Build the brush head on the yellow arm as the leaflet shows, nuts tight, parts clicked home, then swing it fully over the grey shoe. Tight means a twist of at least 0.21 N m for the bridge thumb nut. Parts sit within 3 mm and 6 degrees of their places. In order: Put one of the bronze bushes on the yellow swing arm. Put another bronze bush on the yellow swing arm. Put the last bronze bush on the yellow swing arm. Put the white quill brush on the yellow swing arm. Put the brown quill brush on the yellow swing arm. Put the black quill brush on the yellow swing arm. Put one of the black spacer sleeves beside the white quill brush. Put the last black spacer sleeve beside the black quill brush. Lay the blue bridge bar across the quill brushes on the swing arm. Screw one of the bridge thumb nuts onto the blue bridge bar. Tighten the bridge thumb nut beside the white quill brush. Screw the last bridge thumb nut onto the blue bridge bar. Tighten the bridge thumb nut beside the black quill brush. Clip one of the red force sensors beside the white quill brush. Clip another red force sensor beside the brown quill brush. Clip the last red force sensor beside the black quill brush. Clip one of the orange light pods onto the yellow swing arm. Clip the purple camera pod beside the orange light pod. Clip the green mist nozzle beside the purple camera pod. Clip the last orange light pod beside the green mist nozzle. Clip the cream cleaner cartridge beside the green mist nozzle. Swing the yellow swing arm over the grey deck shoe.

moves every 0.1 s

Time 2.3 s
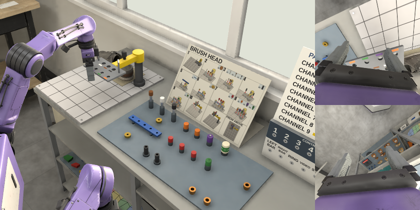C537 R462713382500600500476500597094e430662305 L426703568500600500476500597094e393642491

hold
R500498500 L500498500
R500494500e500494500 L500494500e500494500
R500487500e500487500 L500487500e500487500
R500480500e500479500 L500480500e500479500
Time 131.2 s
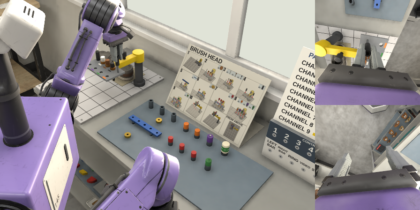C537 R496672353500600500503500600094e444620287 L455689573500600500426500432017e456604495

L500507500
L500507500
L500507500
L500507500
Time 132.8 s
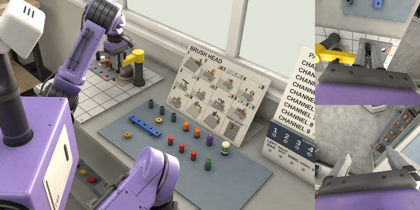C537 R496672353500600500503500600094e444620287 L455699573500600500426500432017e457607498

hold
hold
L500500501
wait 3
L500500500500500500512
hold
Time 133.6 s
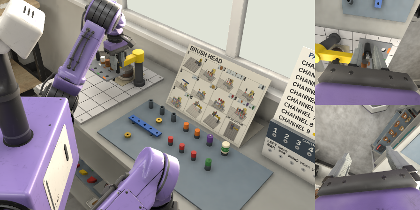C537 R496672353500600500503500600094e444621287 L455699574500600500426500432029e457607498

hold
L500500500
L500498500
L500491500
L500481499
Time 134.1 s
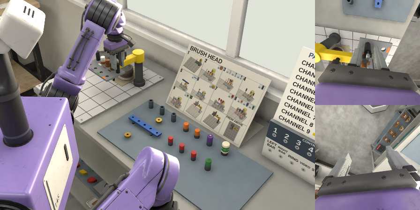C537 R496672353500600500503500600094e444620287 L455697574500600500426500432029e457607498

L500469498
L502463496500500500519
L509467487
L518479476500499500500
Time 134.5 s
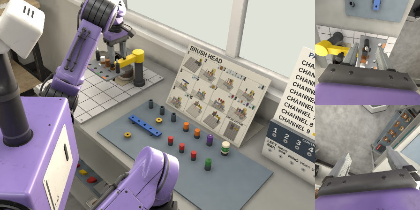C537 R496672353500600500503500600094e444620287 L457686571500600500426500432048e455603493

L526498465
L531515459500499500500
L531533459500499500500
L528544463e521508481
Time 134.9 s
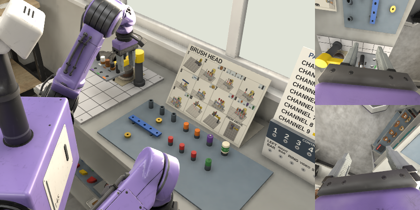C537 R496672353500600500503500600094e444620287 L467692557500600500427500431048e460601482

L524552467499498500500e521511489
L522554470e521513494
L521555471e519514498
L521555471500499499500e519515500
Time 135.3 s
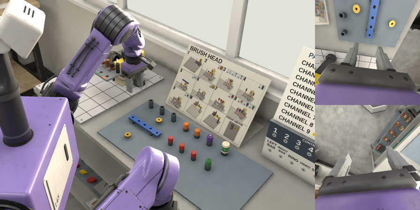C537 R496672353500600500503500600094e444620287 L475711547499600500428499430048e467606479

L521555471
L520554471500498499500
L518549474
L516542478
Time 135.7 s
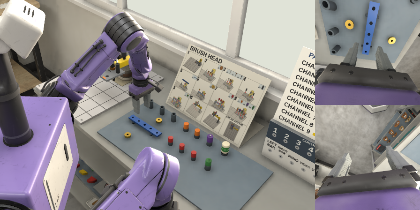C537 R496672353500600500503500600094e444620287 L482730537500600500430500429048e474612480

L513532484500499500500
L509523488
L505513493
hold
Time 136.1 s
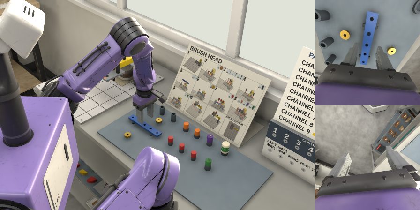C537 R496672353500600500503500600094e444620287 L485737533500600500430500428048e477616482

hold
hold
L499507502
L498515503
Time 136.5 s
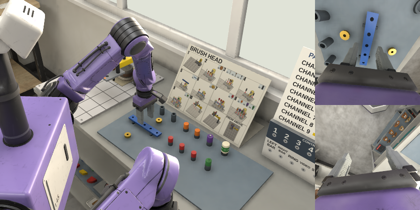C537 R496672353500600500503500600094e444620287 L485739533500600500430500428048e477617482

L497523504500499500500
L497525504
L497522503
L499516501
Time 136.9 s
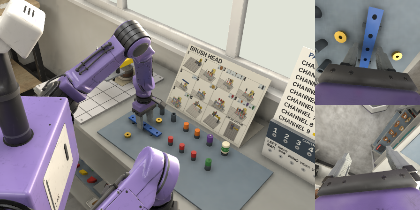C537 R496672353500600500503500600094e444620287 L484747534500600499431499428048e479621488

L499509500
L500504499
hold
hold
hold
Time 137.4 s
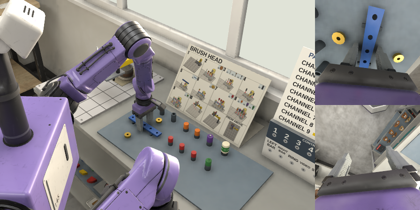C537 R496672353500600500503500600094e444620287 L484749534500600500431500428048e479623489

L500500500500500500460
L500500500500500500460
L500500500500500500464
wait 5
L500490500e500496492
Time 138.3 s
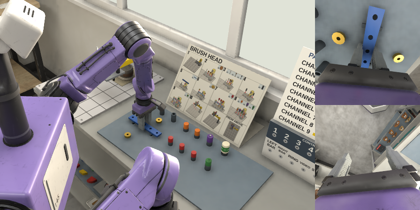C537 R496672353500600500503500600094e444620287 L484749534500600500431500428028e479623489

L500480501
L499464502500501500500
L496452504
L493442508500501500500
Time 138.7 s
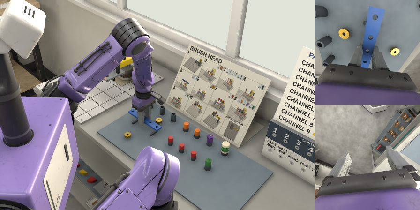C537 R496672353500600500503500600094e444620287 L484738535500600500430500428028e477617484

L490438511
L488436515e482475477
L486437517500501500500e482479480
L485437519
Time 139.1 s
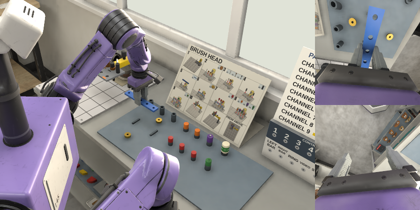C537 R496672353500600500503500600094e444620287 L480716539501600500430500429028e470607476

L484437519
L483438521500501501500
L481440523
L477446529
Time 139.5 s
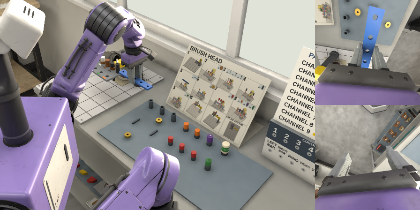C537 R496672353500600500503500600094e444621287 L475694547501600500429501430028e462601473

L472453535
L466465542500501500500
L462475548e485500536
L460484551500501500500
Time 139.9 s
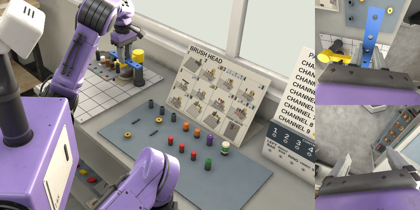C537 R496672353500600500503500600094e444621287 L465681558501600500428500430028e455599481

L459491552500501501500e491511544
L459498551e493516545
L461505549e491519545
L467514541501501500500e489518539
